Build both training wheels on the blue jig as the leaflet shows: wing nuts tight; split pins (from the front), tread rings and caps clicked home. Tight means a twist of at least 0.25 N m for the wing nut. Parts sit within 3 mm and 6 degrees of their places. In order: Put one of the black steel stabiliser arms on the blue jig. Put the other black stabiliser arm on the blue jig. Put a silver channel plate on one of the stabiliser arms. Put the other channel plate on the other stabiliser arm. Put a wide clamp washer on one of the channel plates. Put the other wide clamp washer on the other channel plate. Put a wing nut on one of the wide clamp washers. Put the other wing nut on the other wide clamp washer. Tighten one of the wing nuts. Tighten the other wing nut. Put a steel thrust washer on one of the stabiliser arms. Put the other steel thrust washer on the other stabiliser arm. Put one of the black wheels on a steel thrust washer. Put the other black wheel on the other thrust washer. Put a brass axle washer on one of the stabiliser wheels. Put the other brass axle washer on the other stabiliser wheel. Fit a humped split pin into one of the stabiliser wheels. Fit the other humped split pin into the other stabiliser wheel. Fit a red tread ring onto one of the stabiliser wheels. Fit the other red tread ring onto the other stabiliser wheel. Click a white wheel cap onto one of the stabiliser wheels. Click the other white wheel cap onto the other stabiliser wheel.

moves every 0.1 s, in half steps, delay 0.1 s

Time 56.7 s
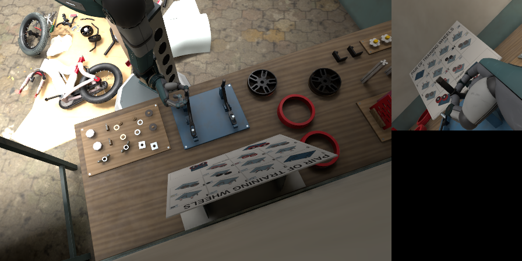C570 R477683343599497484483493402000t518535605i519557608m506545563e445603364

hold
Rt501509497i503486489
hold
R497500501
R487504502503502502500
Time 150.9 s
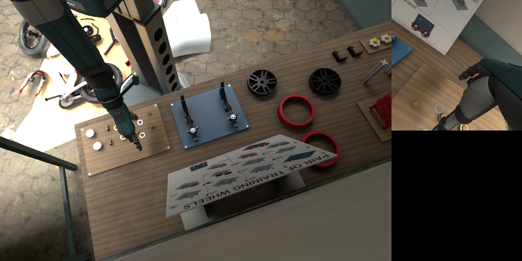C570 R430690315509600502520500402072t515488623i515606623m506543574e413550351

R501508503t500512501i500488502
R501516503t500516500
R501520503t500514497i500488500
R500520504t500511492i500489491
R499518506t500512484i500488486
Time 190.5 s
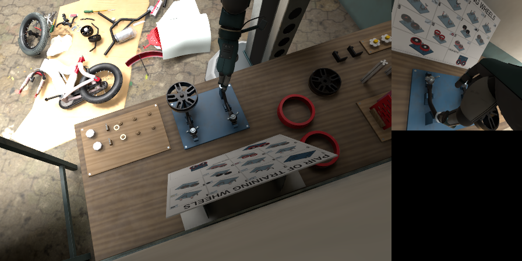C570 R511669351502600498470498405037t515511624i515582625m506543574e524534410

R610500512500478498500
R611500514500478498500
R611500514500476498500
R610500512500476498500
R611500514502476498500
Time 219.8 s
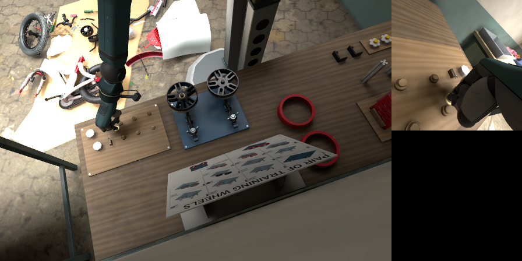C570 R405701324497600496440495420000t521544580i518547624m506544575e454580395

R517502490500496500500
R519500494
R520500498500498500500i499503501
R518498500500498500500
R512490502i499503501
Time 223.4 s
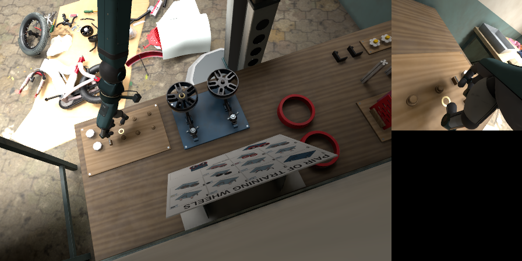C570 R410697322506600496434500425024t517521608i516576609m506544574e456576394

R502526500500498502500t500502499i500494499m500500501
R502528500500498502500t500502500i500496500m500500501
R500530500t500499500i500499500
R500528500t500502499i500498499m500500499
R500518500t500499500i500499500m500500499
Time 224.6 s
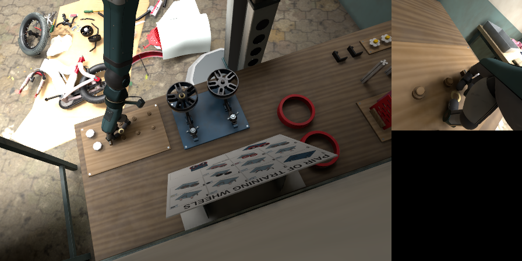C570 R410705321505600496436500423010t517528605i518564606m506543571e456585393

Rt500502502i500497502m500500504
Rt500498501i500500501
Rt500501499i500498499m500500502
Rt501504498i501494498m500500497
Rt501506498
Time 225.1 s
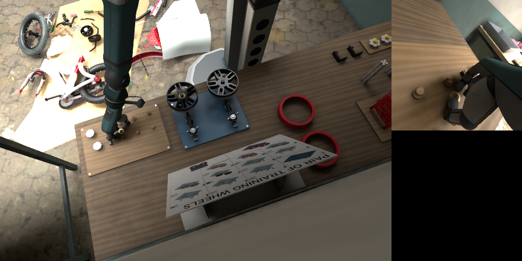C570 R410705321505600496436500423008t517530606i518561607m506543573e456585393

Ri501494498m500500497
Rt500505498m500500497
Rm500500497
R500498500m500500497
R500482500
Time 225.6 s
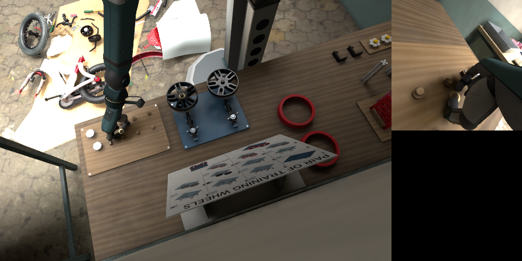C570 R410705321504600496436500423007t518531607i518561608m506543568e456585393

R500456500m500500497
R506424503500498500500
R517402506
R536400514500496500500m500501499
R557412521502494500500
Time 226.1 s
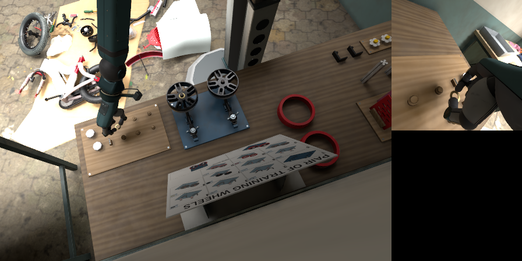C570 R411691322504600496436499423007t518531607i518561608m506543564e457570394

R578434529502490500500
R593456533502490500500
R603480536502488498500
R607494537502486498500
R610500539500486500500
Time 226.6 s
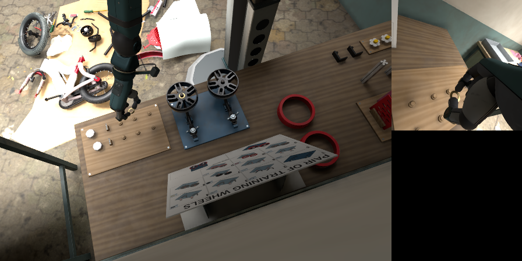C570 R431676329504600496443499418007t518531607i518561608m506544563e466549397

R610500539500484500500
R609500537502484498500
R609500537502482498500
R609500537500482498500
R609500537500480500500
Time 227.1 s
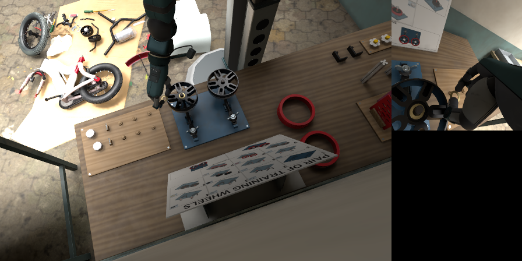C570 R459676339505600497455500411007t518531607i518561608m506544563e477541396

R609502537502480500500
R609500537502478498500
R609500537500478498500
R610502539500476498500
R607506537500476500500
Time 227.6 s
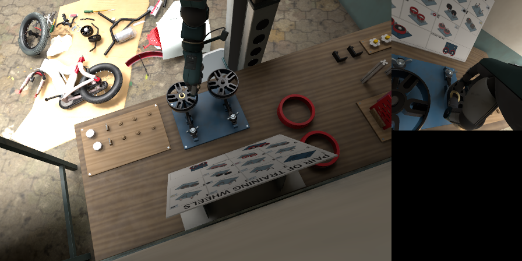C570 R486676349505600498473500404007t518531607i518561608m506544563e491537394

R597510532500476500500
R561510521
R527504507502496498500
R506500501502500498500
hold
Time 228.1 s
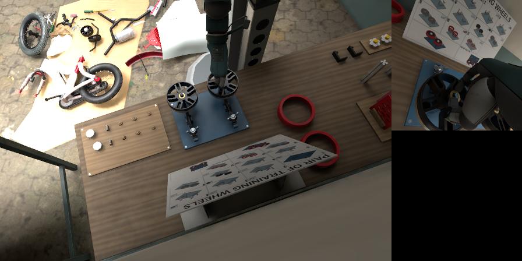C570 R505677355506600499487500401007t518531607i518561608m506544563e502537392

hold
R502500500
R502500500
R502500500
R502500500
hold
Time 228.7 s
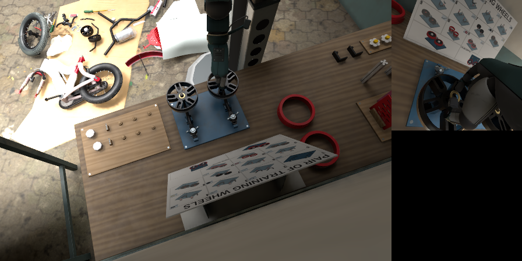C570 R505677355506600499487500401007t518531607i518561608m506544563e502537393

hold
R502504502497488508500t499505497m500501499
R502508502496480515500
R502508502497484510500
R500506500
R500508500
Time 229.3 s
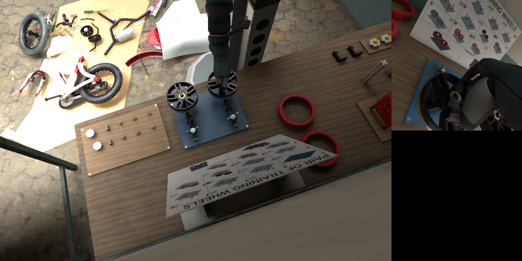C570 R506679355500600498497498400008t517531607i518562608m506545563e503539392

R500510500
R500512500
R500510500t500504498i501495498
R500506500t500501499i500498499
R500502500500500500500t500499500i500501500
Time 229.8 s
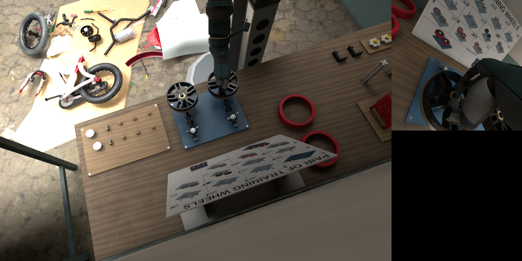C570 R506681355500600498497498400008t517531607i518562608m506545562e503541390

Rt500496501i500503500
Rt500494501i500506500
Rt500494500i499507500m500499505
Rm500498507
Rt500497499m500498507
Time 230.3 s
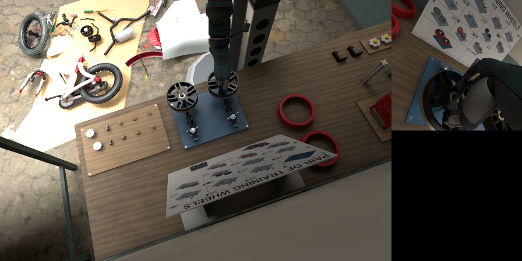C570 R506681355500600498497498400016t517525607i518567608m506545564e503541390

Rt500500499m500500506
Rm500500505
hold
hold
hold
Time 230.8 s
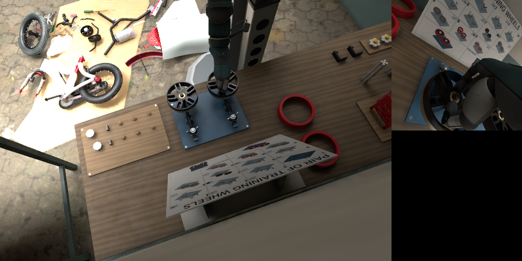C570 R505681355500600498497498400018t517524606i517570608m506543574e503541390

hold
R498500500
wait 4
R498488502
R494476501500502500500t500505500i500495499
R467470494500514496500
R436476488499526494500i500495500
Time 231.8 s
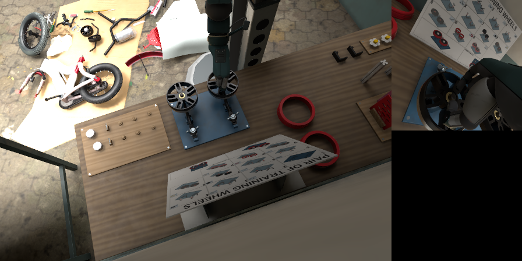C570 R504678355500600498496498400014t517526606i517567608m506543574e502539391

R413486483497532492500i500496500
R403494480497536492500t500501500
R399498480497538490500t500502500i500498500
R395500481495538491500i500499500
R391500481495536493500t501502499i501496498m500500499
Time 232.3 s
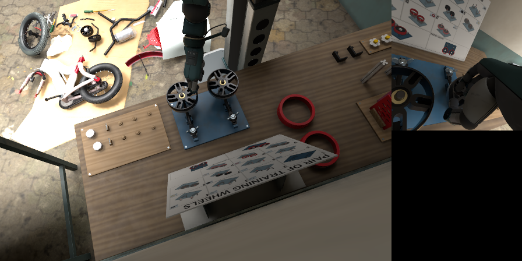C570 R482676350507600494465497406008t517530606i518562608m506543574e489537394

R389500482495536493500t500502500i500499500m500501500
R387500482495536493500t500503499i500496499m500500499
R387500482493536493500t500500501i500501501m500500501
R387500482493534493500
R387500482493532493500t500499501
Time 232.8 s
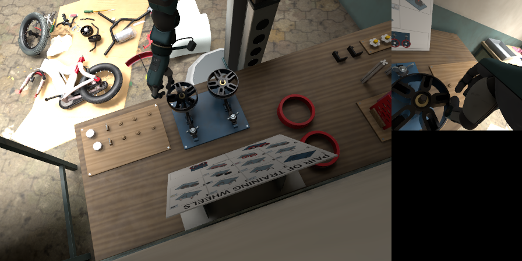C570 R454676345512598486437497422004t518533606i518560607m506543574e475540397

R387500482493532493500
R387500482493532493500
R387500482491530493500
R387500484491528493500
R387500484491528493500
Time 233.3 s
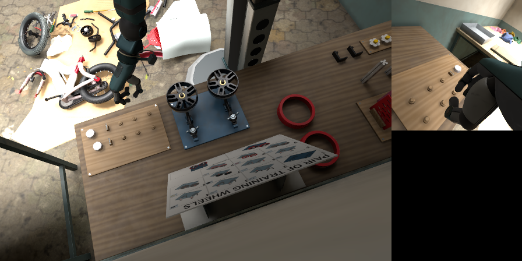C570 R426676339514596476418498443005t518532607i518561608m506543574e462546400

R387500484491528493500
R391508483491526493500
R397518483491524495500
R418550488492518497500
R445572493494512499500
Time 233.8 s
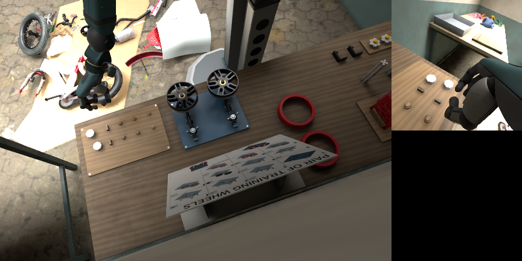C570 R398678334514593465407500464005t518532607i518561608m506543574e452557403

R474558499
hold
hold
R500500502
R500506496
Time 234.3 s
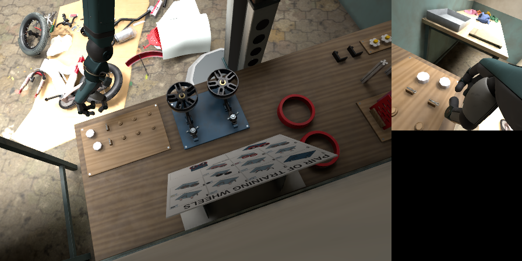C570 R393688333513592463406500467005t518532607i518561608m506543574e448569402

R506532481500496500500
R514560466500494500500
R513566472
R506552485500498500500
R501532496
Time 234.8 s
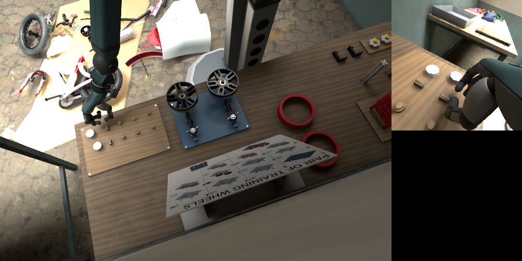C570 R395699328514592464407500464005t518532607i518561608m506543574e448579399

R500518500
R500508500
hold
hold
Rt500505500i500495500
hold
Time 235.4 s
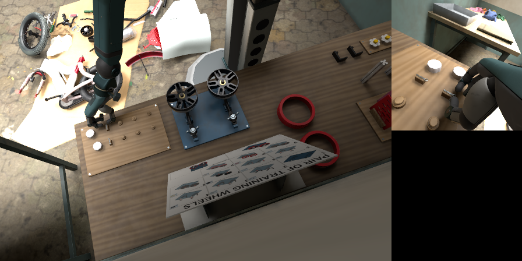C570 R395702328514592464407500464005t518532607i518561608m506543574e448584399

Ri500495500
Ri501495500
Rt500501500i501495500
Rt500502500i501496500
Rt500498499i500499499
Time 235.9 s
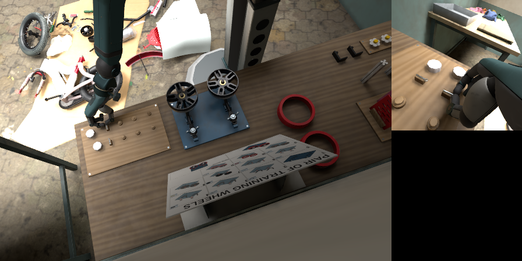C570 R395702328514592464407500464000t518537607i519554609m506543574e448584399

Rt500501498i500497497m500500498
Rm500500497
Rt501503498i501497498m500500497
Rt501503499m500500497
Rm500500497
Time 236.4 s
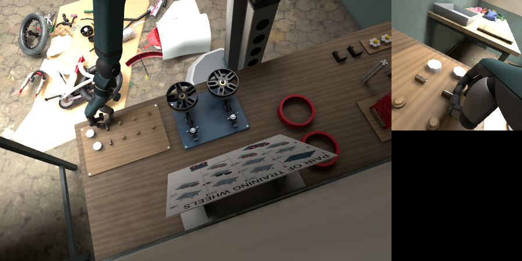C570 R395702328514592464407500464000t518537605i519553608m506543571e448584399

Rt500502500i500496498m500500497
Rm500500497
hold
R500490500m500500497
R500474500i501497498m500501498
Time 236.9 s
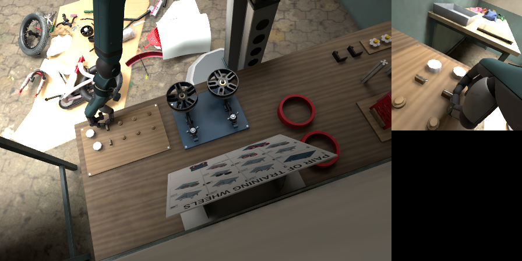C570 R395702328514592464407500464000t518537606i519553608m507543567e448584399

R518470484498498500500t500501500
R549486456494496497500
R572500433491494495500m500500501
R581506425489492495500
R578508428489492495500
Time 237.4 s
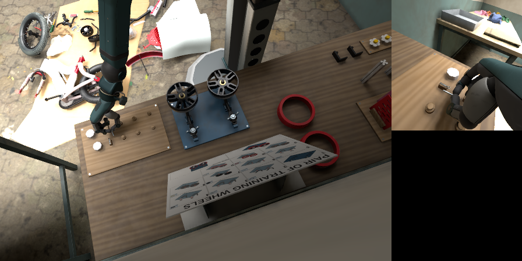C570 R406698317517590460408500461000t518537606i519553608m507544566e453581396

R569512437489494495500
R551518453492496497500
R525522477496498499500
R507524493
R502522500
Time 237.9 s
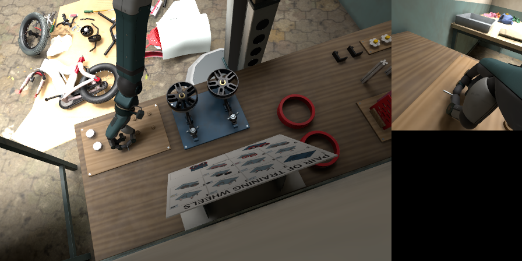C570 R418703306521587456409500458000t518537606i519553608m507544566e460588390

R502514500t500501500i500499499
Rt500500499i500499500
Rt500498500i500502500
Rt500495501i500505500
Rt500493502i499510500m500500502
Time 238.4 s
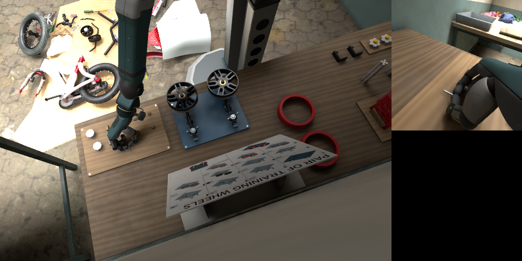C570 R418705305521587455409500457000t518536606i519553608m507544566e461591390

Rt500495502i499510500m500499505
Rt499497501i498508500m500500506
Rt499498500i499502500m500500505
R500496502i500498500
R498484502t500501500i500499500m500500502
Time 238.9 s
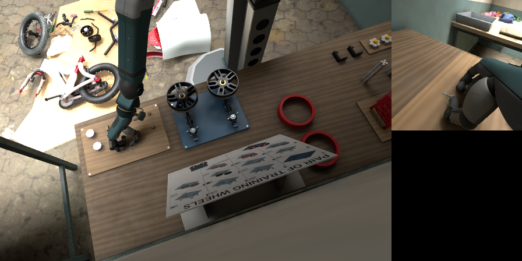C570 R418705305521587455409500458008t518531606i518564608m507544573e461591390

R497472504t500503499i500499499m500500499
R496468513500502500500i500499499m500500497
R489460524500504500500t500499500i500500501m500500501
R482448534500506500500t500500499i500498500m500500501
R484452532t500501500m500500499
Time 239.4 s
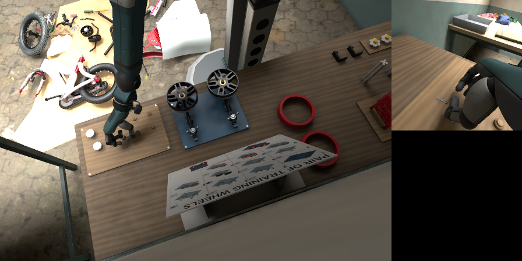C570 R417697309520587455409500459006t518532606i518563608m507544573e459583391

R492474517t500499501i500499500m500500501
R499494504t500500501
hold
hold
R511524478509488505500
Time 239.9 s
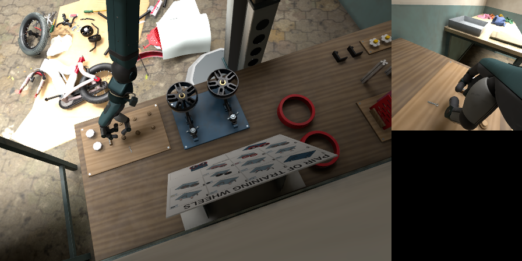C570 R415692312519587455408500461005t518533606i518561608m507543574e458575392

R521548459517478508500
R521558459515478508500
R513550476509486505500
R505536491
R502520498
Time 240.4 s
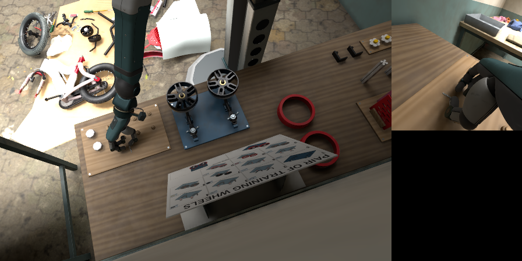C570 R419703306520592467415500448005t518533606i518561608m507543574e461588390

R500508500
R500504500500500500500
hold
Rt500504500i501495500
hold
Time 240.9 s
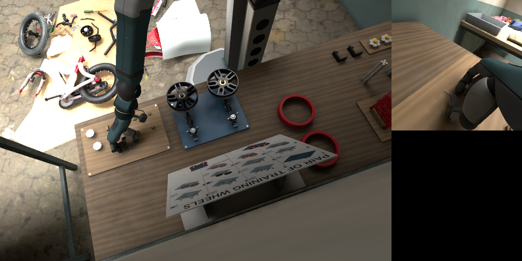C570 R419705305520592467415500448005t518533606i518561608m507543574e461591390

Rt500504500
Ri500495500
hold
Rt499502500i500496500
Rt500499500i500499500
Rt500501498i501498498m500500498
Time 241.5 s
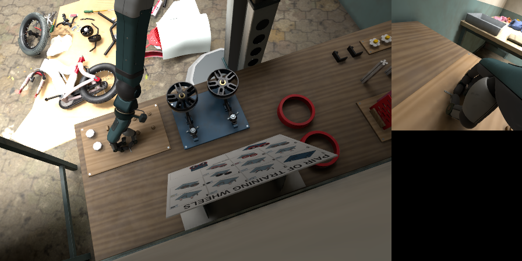C570 R419705305520592466415500448000t518537606i519554608m507544574e461591390

Ri501497498m500500497
Rt500503499m500500497
Ri500497499m500500497
Rm500500497
Rm500500497
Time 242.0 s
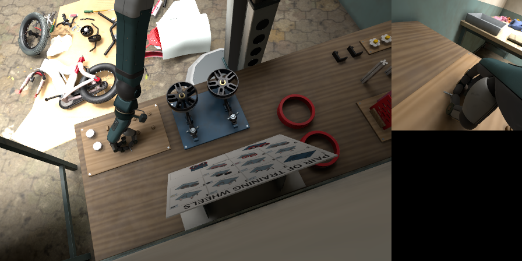C570 R419705305520592467415500448000t518536606i519554607m507544570e461592390

R500500502
R500488502m500500497
R500476500t500502499
R500478500i500498499m500500499
Rm500500501
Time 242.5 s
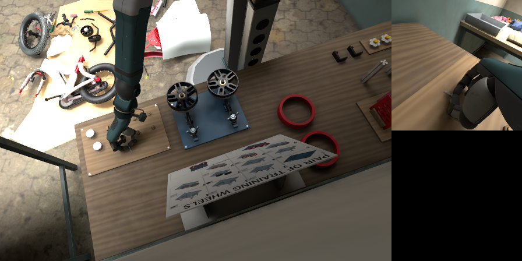C570 R419703305520592467415500448000t518536606i519554608m507544566e461589390

hold
Rm500500502
R502492500
R505454505
R512414513
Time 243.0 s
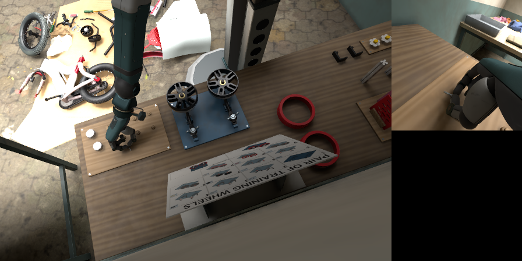C570 R419701306520592467415500448000t518536606i519554608m507544568e461587390

R526400527500498500500
R544412543
R560434559502496500500
R571458570502494500500
R578480577502494500500
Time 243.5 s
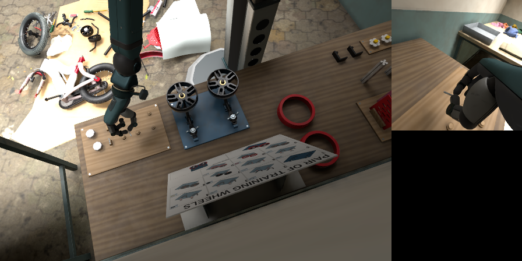C570 R427680314520592466415499447000t518536606i519554608m507544568e464560392

R580492579502494498500
R582498578502494498500
R582500578502492500500
R583502580500492500500m500500499
R582504578500492500500
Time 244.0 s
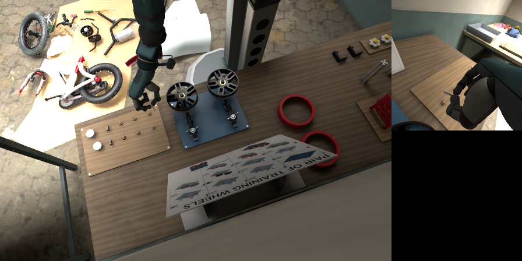C570 R447677334522592468418500442000t518536606i519554608m507544568e470547395

R576512573502492498500
R566520562502492498500
R543518537
R518508514
Rm500500501
